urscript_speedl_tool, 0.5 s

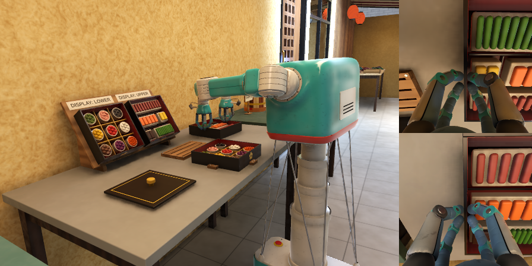R 144 349 1701, 0 100 1, -99 0 -10, 12, tips 0 -13 123, 13 0 123, 0 13 124, -13 0 123. L 12 350 1538, 0 100 0, -11 1 99, 13, tips 0 13 123, 13 0 123, 0 -14 123, -13 0 124. Base. Camera 1188, -1 24 97, 100 4 0

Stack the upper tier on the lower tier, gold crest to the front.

speedl(in_tool([0.000, 0.000, 0.000, 0.00, 0.00, 0.00]), a=5) # right
rq_move(255) # right
set_thumb([0.000, 0.031, -0.020]) # right
set_index([-0.047, 0.000, -0.032]) # right
set_middle([0.000, -0.047, -0.034]) # right
set_ring([0.046, 0.000, -0.032]) # right
speedl(in_tool([0.000, 0.000, 0.000, 0.00, 0.00, 0.00]), a=5) # left
rq_move(255) # left
set_thumb([0.000, -0.034, -0.020]) # left
set_index([-0.049, 0.000, -0.034]) # left
set_middle([0.000, 0.049, -0.034]) # left
set_ring([0.048, 0.000, -0.034]) # left
set_base([0.000, 0.000, 0.000])
